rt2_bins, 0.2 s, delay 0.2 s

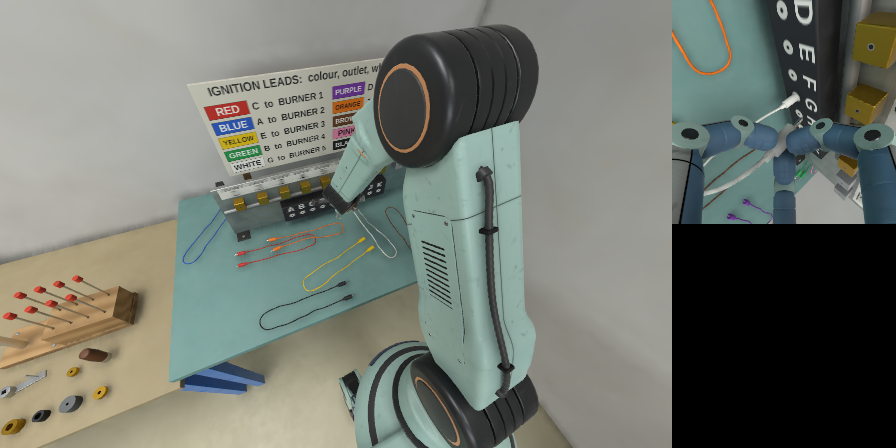R 537 -64 977, 57 -32 -76, 47 -63 62, 9, tips 0 -14 132, 9 6 131, -11 7 133. Base. Camera 40 181 1547, 57 -24 -78, -38 -92 0

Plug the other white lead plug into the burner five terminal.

0 145 131 128 128 123 126 255 128 129 127 127 128 128 129 128 128 128 128 128
